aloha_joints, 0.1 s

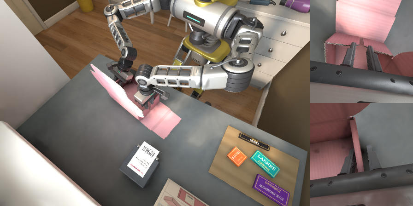R joints 76 41 -91 110 -141 77 -110, 522 -156 788, 61 -7 -79, 6 -99 13, 26. L joints 102 21 -107 84 -78 78 -26, 487 72 835, 2 -1 -100, 100 6 2, 26. Torso joints 291. Base. Camera 695 361 1459, -32 -38 -87, -70 71 -5
[1.774, 0.365, -1.873, 1.473, -1.364, 1.354, -0.454, 0.23, 1.323, 0.719, -1.587, 1.917, -2.460, 1.337, -1.921, 0.24, 0.291, 0.000, 0.000, 0.000]

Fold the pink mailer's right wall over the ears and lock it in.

[1.750, 0.357, -1.886, 1.459, -1.368, 1.344, -0.465, 0.27, 1.299, 0.707, -1.608, 1.904, -2.513, 1.324, -1.894, 0.24, 0.289, 0.000, 0.000, 0.000]
